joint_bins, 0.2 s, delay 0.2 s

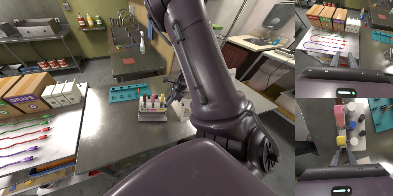R joints 136 -2 123 126 59 19 -77, 359 -382 180, 18 25 -95, 80 -60 0, 24. L joints 106 111 -65 124 -76 17 -82, 417 426 408, 74 -19 -65, -25 -97 1, 26. Torso joints 820. Base. Head -37 47. Camera 118 -47 640, 54 -41 -73, -60 -80 0

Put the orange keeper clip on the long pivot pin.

142 136 122 128 131 129 137 56 128 127 128 128 128 128 128 61 128 128 128 128 128 128
